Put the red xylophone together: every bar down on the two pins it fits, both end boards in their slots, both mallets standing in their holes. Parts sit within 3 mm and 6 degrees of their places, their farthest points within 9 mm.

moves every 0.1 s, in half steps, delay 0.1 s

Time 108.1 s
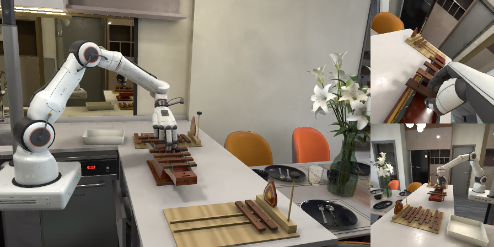C514 R484615592502600499528498404024t521544677i534589678m509590678r486560580l469559572e401510556

Rt500495500i500505500m500505500r500499502l501498503
Rm500504500r500499505l501497504
Rr500496507l501497508
Rr500498509l500499505
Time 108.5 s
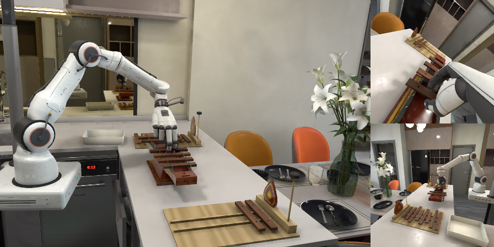C514 R484615592502600499528498404033t521540677i534594678m509594678r486559583l469557576e401510556

R501492494l500499503
R508474485500496500500r500501505l501500502
R521460468500490500500r500500503l501500502
R542458442500482500500r500500503l501500502
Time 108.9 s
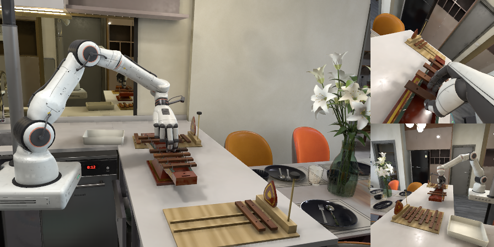C514 R486611590502600499530498405034t521539677i534594678m509594678r486557592l469556581e401509555

R558464422500476500500l500500503
R565472412500474500500
R565476412500472498500
R567480412500472498500
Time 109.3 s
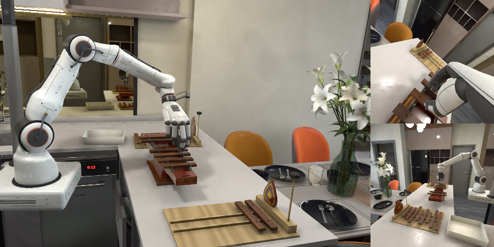C514 R499605574501600499546499411034t521539677i534594678m509594678r486557594l469556584e399504546

R567478410498472496500
R567480410498472496500
R567480410498472498500
R567480412500472498500
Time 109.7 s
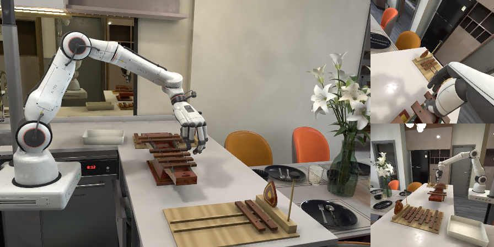C514 R513601555501600500564499423034t521539677i534594678m509594678r486557594l469556584e399502537

R567480412500472496500
R567482410498470496500
R567488410498470496500
R567494410500468496500
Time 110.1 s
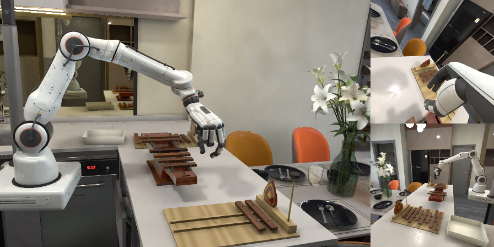C514 R528597536501600499580499440034t521539677i534594678m509594678r486557594l469556584e401502530

R567498410500466496500
R567504410500464496500
R563512418500464496500
R558522424500464496500
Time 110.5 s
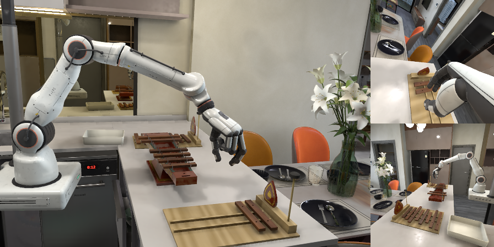C514 R543598518501600500593499463034t521539677i534594678m509594678r486557594l469556584e409505522

R553530431501464494500
R549540437501464494500
R542548444500464496500
R535560453500462496500
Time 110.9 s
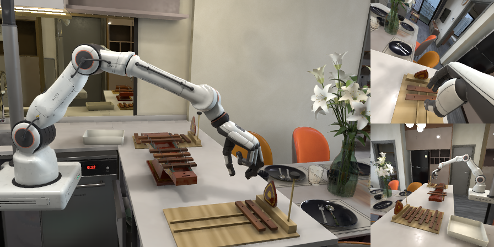C514 R553604505501600500599499486034t521539677i534594678m509594678r486557594l469556584e419512514

R530572463500462496500
R523584472500464496500
R514584481502466496500
R507570493502474496500
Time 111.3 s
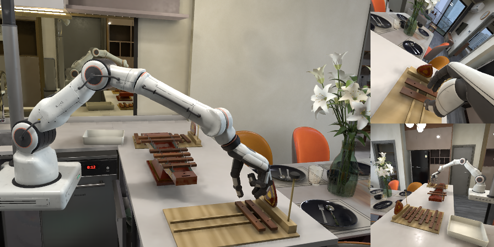C514 R560622496502600500598498517034t521539677i534594678m509594678r486557594l469556584e430523506

R502550498500484496500
R498524502500492498500
R498506502
hold
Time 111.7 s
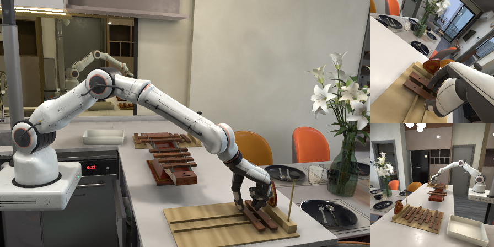C514 R561631495503600500596497528034t521539677i534594678m509594678r486557594l469556584e434530503

hold
hold
hold
R498498502
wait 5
R498512502
R498526504502500502500
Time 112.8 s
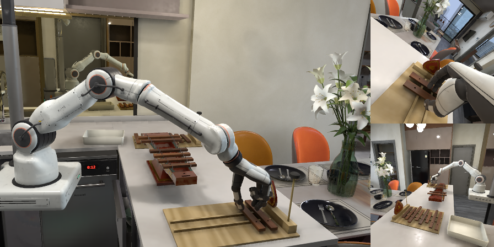C514 R561631495503600501596497528034t521539677i534594678m509594678r486557594l469556584e434530503

R498530504
R498518500
R486506497
R475500493
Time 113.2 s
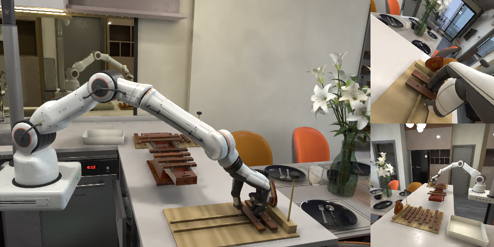C514 R561636496502600502596498528034t521539677i534594678m509594678r486557594l469556584e436533502

R473496493
R479498494
R496500500
R512502505
